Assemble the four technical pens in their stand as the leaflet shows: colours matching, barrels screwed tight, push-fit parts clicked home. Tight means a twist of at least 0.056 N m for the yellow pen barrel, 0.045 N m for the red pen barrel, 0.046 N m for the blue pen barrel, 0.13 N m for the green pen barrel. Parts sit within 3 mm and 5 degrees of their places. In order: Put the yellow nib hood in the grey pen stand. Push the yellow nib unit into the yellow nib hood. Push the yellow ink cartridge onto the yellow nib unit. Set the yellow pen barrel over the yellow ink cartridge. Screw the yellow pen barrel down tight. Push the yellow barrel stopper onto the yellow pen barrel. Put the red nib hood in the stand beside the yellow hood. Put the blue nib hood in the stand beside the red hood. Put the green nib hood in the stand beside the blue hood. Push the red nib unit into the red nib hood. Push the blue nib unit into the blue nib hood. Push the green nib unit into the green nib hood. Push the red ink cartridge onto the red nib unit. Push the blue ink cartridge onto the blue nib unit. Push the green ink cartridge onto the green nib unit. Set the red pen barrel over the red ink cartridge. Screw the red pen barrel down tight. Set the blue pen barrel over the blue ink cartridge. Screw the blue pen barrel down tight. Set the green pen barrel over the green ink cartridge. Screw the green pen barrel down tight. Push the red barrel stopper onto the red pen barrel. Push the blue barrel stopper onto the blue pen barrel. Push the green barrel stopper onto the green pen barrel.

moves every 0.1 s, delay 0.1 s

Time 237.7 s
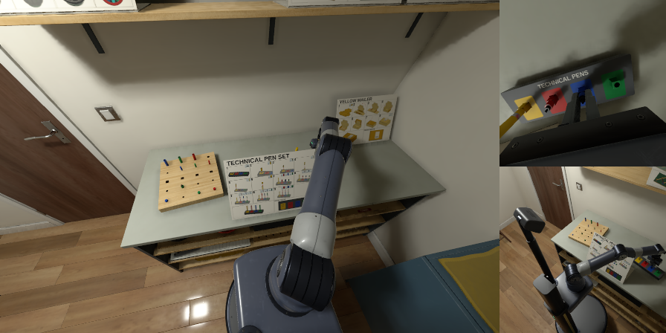C549 R598679421500600500600500506012e568593347 E491549

hold
R499501499
R499503499
R500503499
R500501499500500500518
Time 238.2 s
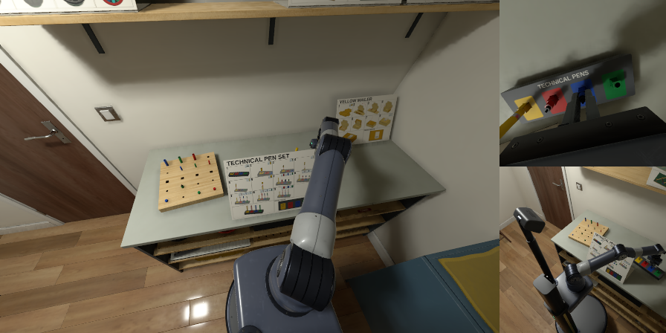C549 R598680421500600500600500506012e568594347 E491549

hold
R500500499
hold
hold
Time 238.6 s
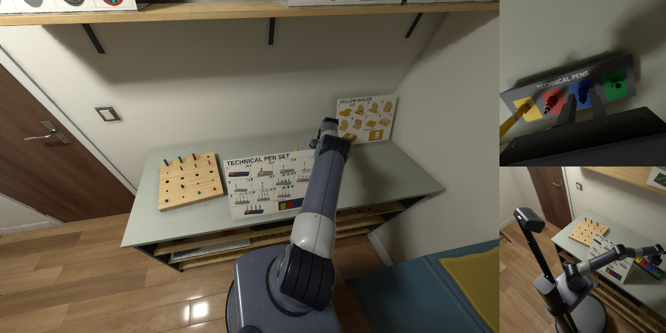C549 R598681421500600500600500506027e568594347 E491549

hold
R500488499
R499476499
R499469498
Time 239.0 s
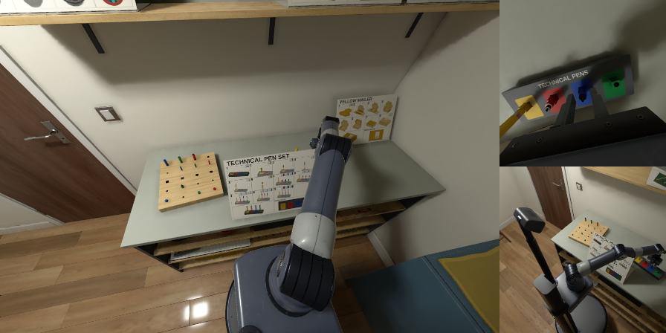C549 R598677421500600500600500506030e568593347 E491549

R498467498
R496465498
R491464497
R485464495
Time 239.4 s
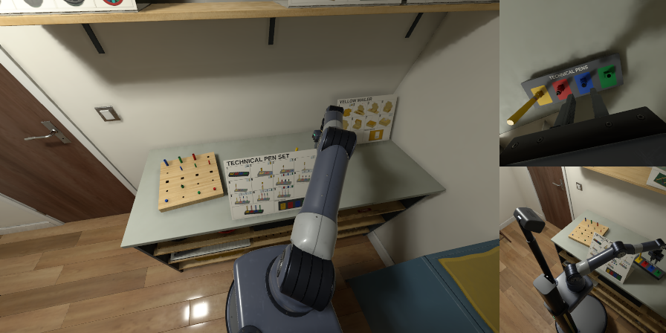C549 R597663421500600500600500506030e566585345 E491549

R478466493501500500500
R467473490
R458480488501499501500
R453490487
